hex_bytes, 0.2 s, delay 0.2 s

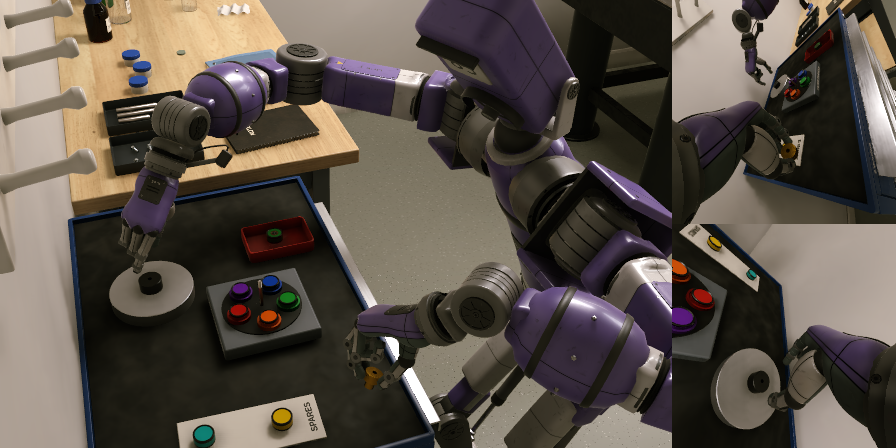R -312 792 956, -30 95 5, -20 -1 -98, 33, tips 15 13 124, 15 80 125, 6 43 74, -10 40 66. L 45 780 690, -27 95 -16, 77 12 -62, 17, tips 15 -30 124, 24 -64 125, 6 -60 125, -10 -43 56. Base. Camera 888, 0 61 79, 100 1 0

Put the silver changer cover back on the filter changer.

8377FD8AC800800800A67800800800800800800800800800800800800800800800800800800F99800800800800800800800800800800800800800800800
